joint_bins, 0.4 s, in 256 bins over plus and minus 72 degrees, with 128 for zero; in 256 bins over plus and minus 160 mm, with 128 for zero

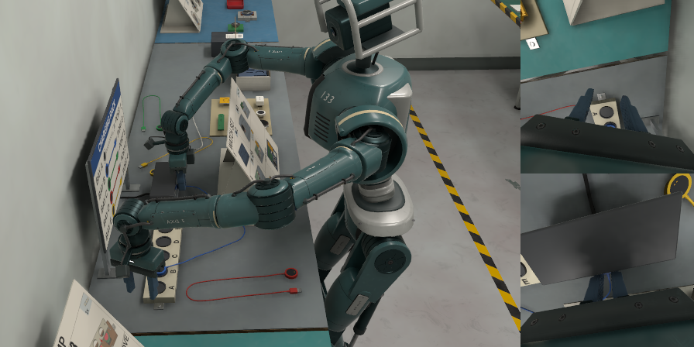R joints 89 24 -110 80 94 -71 55, 509 -118 899, -4 0 -100, 0 -100 0, 14. L joints 94 45 -110 63 101 -76 81, 567 376 952, 0 -1 -100, 91 -41 0, 48. Torso joints 445. Base. Camera 350 1407 1951, -4 -83 -56, -100 5 0

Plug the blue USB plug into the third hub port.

128 128 128 127 128 128 127 61 128 128 128 128 128 128 128 112 128 128 128 128
